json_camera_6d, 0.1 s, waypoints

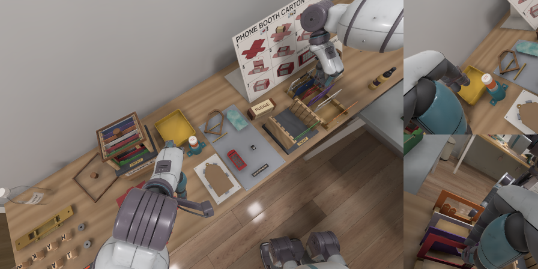R 483 -212 775, 15 45 88, 36 81 -47, 0, tips 22 48 153, 25 66 155, 8 54 91. L -62 114 559, 10 38 92, 13 91 -39, 119, tips 21 14 152, 30 -130 154, 6 -130 154. Base. Camera 790, -10 -38 -92
{"right": {"position": [0.483, -0.212, 0.775], "rotation": [0.922, -0.386, 0.037, 0.356, 0.805, -0.474], "gripper": 0.000, "thumb": [0.022, 0.048, 0.153], "index": [0.025, 0.066, 0.155], "middle": [0.008, 0.054, 0.091]}, "left": {"position": [-0.062, 0.114, 0.559], "rotation": [0.986, -0.160, -0.038, 0.133, 0.909, -0.395], "gripper": 0.119, "thumb": [0.021, 0.014, 0.152], "index": [0.030, -0.130, 0.154], "middle": [0.006, -0.130, 0.154]}, "base": [0.000, 0.000, 0.000]}

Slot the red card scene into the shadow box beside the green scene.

{"right": {"position": [0.484, -0.212, 0.706], "rotation": [0.947, -0.320, 0.009, 0.314, 0.922, -0.228], "gripper": 0.000, "thumb": [0.023, 0.058, 0.149], "index": [0.027, 0.057, 0.151], "middle": [0.008, 0.053, 0.085]}, "left": {"position": [-0.062, 0.115, 0.558], "rotation": [0.986, -0.160, -0.038, 0.133, 0.910, -0.394], "gripper": 0.119, "thumb": [0.021, 0.014, 0.152], "index": [0.030, -0.130, 0.154], "middle": [0.006, -0.130, 0.154]}, "base": [0.000, 0.000, 0.000]}
